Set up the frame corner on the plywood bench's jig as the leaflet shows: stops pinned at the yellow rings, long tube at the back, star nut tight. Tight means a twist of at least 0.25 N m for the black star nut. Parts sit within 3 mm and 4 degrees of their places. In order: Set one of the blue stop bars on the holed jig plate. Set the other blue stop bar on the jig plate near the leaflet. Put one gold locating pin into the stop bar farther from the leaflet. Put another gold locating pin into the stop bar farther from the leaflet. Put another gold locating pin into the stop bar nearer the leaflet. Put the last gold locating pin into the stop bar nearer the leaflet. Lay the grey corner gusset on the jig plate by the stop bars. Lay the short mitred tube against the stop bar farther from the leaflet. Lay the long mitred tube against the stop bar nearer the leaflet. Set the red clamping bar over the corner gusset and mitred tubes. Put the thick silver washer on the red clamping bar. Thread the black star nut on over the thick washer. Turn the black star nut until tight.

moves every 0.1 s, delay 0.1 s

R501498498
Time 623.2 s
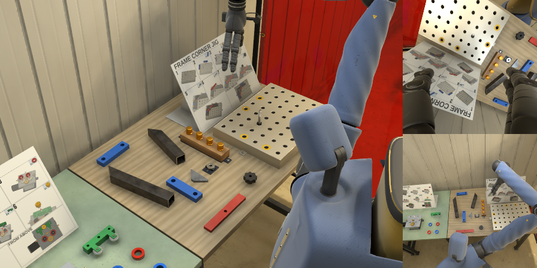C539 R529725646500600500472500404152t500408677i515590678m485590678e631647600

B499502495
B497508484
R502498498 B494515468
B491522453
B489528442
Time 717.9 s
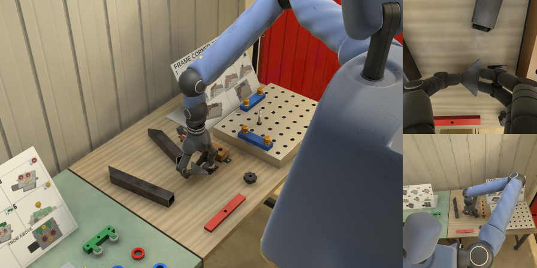C539 R498796574500600500574500567033t500471658i515526659m485526660e576654630

R535456540500512499500e560471512
R537460542500513499500e562477509
R536465542500513499500e564483507
R537475542500513499500e561491504
R536484543500514499500e558497502
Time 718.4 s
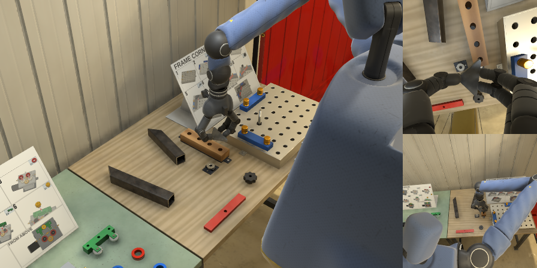C539 R515777594500600499586500551033t500471658i515526659m485526660e603643634

R536492543500514499500e554503500
R536497543501513499500e550505498
R536498542501513499500e546505496
R536498541501513499500e545506495
R533501538501512500500e538508494
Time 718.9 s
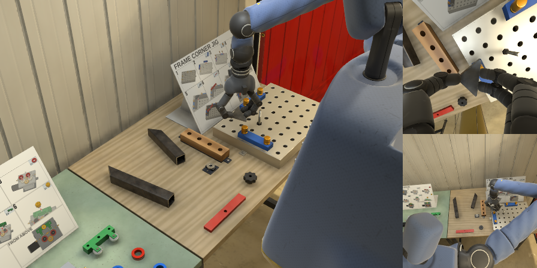C539 R537773620500600499597500525033t500471658i515526659m485526660e637644633

R529505533501510500500e532507495
R522508525501508499500e520509497
R515510517501506499500e511507498
R508511509
R503507504500501500500
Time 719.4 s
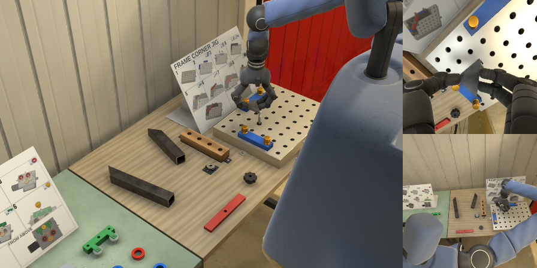C539 R550778634501600499600499510033t500471658i515526659m485526660e647648631

R501502500
hold
R500498498501500500500
R500498498
hold
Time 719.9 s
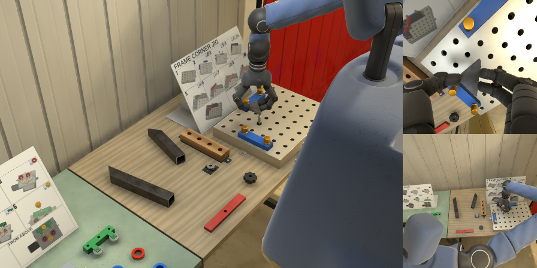C539 R550780635501600499600499509033t500471658i515526659m485526660e648648631

hold
hold
hold
R499497498
hold
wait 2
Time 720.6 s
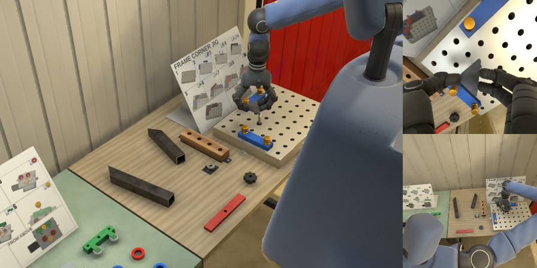C539 R550780635501600499600499510033t500471658i515526659m485526660e647648631

R500499498
R499501498
R499503499
R499506499
R500510498
R500514498e501514501
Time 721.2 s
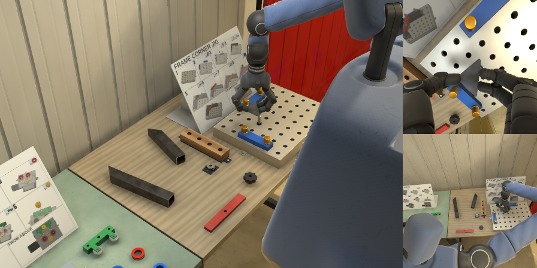C539 R549783635501600499600499510033t500471658i515526659m485526660e646650632

R500516499e501520501
R501518499m500492496e499517501
R500516499501500499500e491509502
R500514498501500497500e485505504
R500510498501500496500
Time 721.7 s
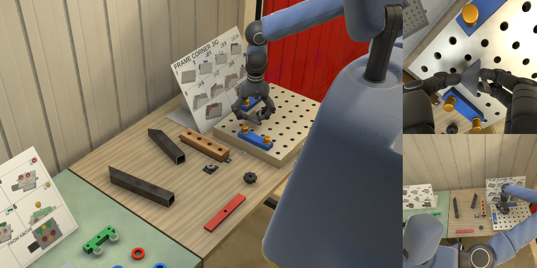C539 R550793635504600500599497510033t500471658i515526659m485526659e642656633

R500509498501500495500
R500508498501500495500
R500504499500500497500
R501502499500500498500
hold
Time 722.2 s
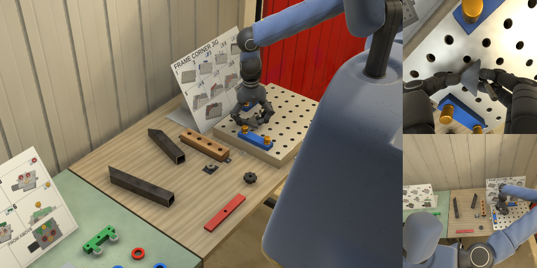C539 R550797635510599500599490510033t500471658i515526659m485526659e635657634

hold
R499498498
hold
hold
Rt500507497i500495499m500494498
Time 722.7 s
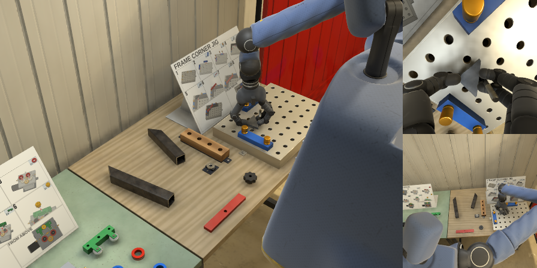C539 R550798635511599500599489510033t500471658i515526659m485526659e634657634

R501497498t500502499i500498499m500498499
R501496498t500499500i500501500m500501500
R500495499t500498500i500502500m500502500
R500492499t500496500i500504500m500503500
R500486498t500495500i500505500m500505500
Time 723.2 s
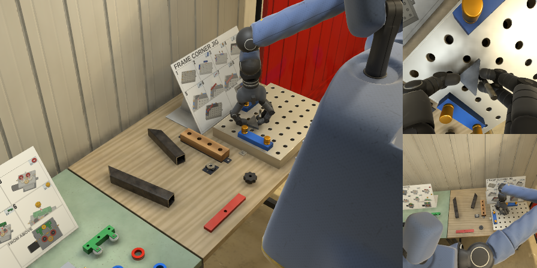C539 R550796635510599500599490510037t500469658i515528660m485528659e635656634

R500475498t500495500i500505500m500506500
R501465499t500497500i500505500
R501461499t500499500i500504500
R501463498500500499500i500502500e505484498
R500471499e502488499
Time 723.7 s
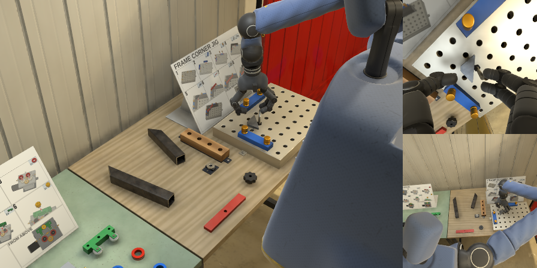C539 R550780635510599501599490510047t500464658i515535660m485534660e640650633

R499481499i500499500
R500491499
hold
hold
hold
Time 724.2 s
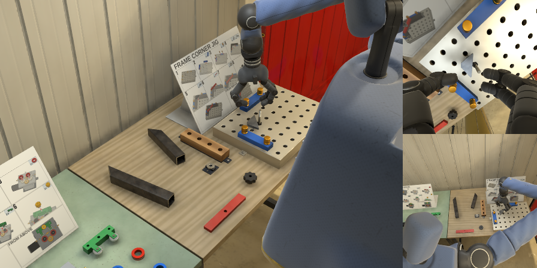C539 R550775635511599500599489510047t500464658i515534660m485534660e640648633

Rt500498503i500502503m500503503
Rt500487512i500514512m500514512
Rt500471519i500534519m500535519
Rt500455515i500542515m500542515
Rt500459506i500536507m500536507
Rm500519501
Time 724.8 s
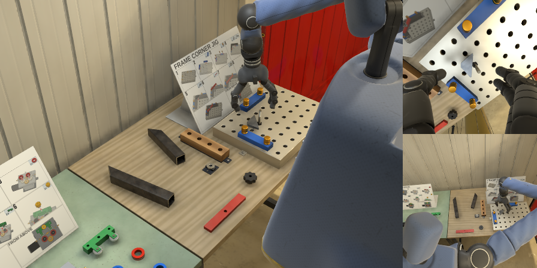C539 R550775635511599500599489510136t500420679i515578680m485578679e640648633

Rt500488498i500512499m500512499
hold
Ri500504499
Rt500505500i500497500m500496500e502506499
R496498497500499500500t500512500i500488500m500488500
R491498496500498500500t500512500
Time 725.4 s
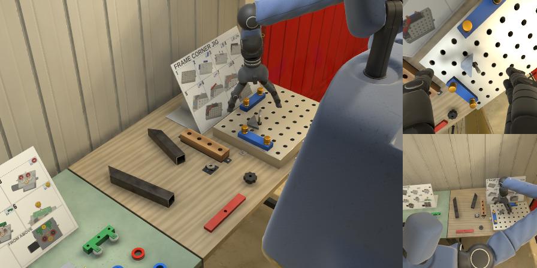C539 R550775635511599500599489510152t500409677i515589679m485589679e640648633

R481496494500497501500t500510499i500491499m500490499
R473499490500496501500t500507499i500491499m500490499
R463499487500494501500t500506500i500490500m500489500
R455499484500492501500t500506500i500489500m500488500
R450498483500491502500t500506500i500489500m500488500e455498503
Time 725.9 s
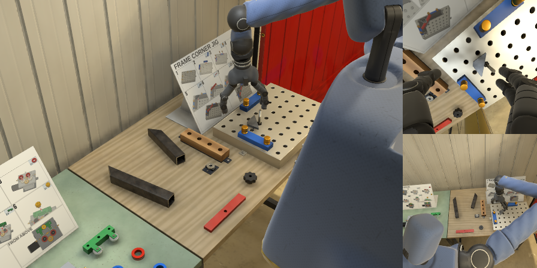C539 R535775631509600501598491518121t500426677i515570678m485569678e624648635

R448498483500491502500t500507500i500489500m500488500e452498501
R448498483500491502500t500508500i500489500m500488500e452499499
R448499483500491502500t500508500i500489500m500488500e455501498
R448497483499491503500t500509500i500489500m500488500e456499496
R447498483499492503500t500509500i500488500m500488500
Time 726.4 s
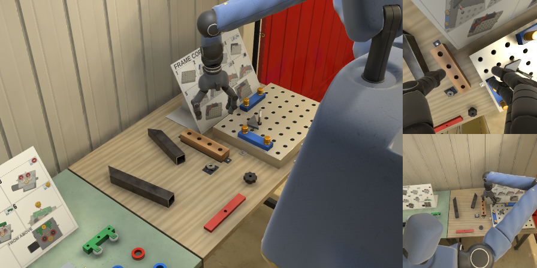C539 R507775623507600501594493534092t500438677i515553678m485551678e598647634

R447498483500491502500t500509500i500489500m500495500
R447498483500491502500t500509500i500495500m500495500
R450503483499492503500t500510500i500496500
R453509484499492503500t500501500i500499500m500499500
R460516487500493502500t500503499i500494499m500495499
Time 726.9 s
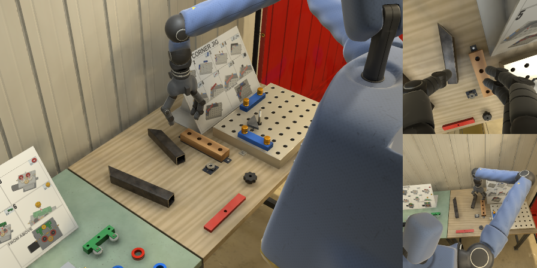C539 R479776615503600500587497549068t500452677i515542678m485541678e573649629

R468522489500495502500t500503500i500499500m500499500
R478526492500496502500t500505500e478516493
R487525495t500505500i500501500
R495518497500499501500t500502500i500498500m500499500
R500510499t500507499i500494499m500494499
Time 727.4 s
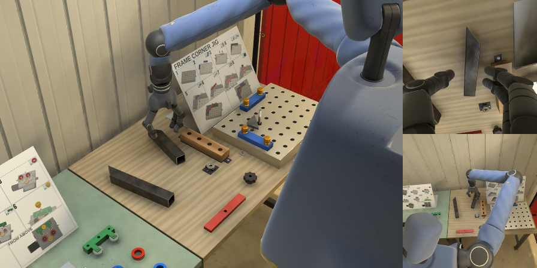C539 R465789611502600500583499556062t500456676i515540678m485540678e561656625

R501504499t500502500i500501500m500501500
Ri500502500
hold
R500498499
hold
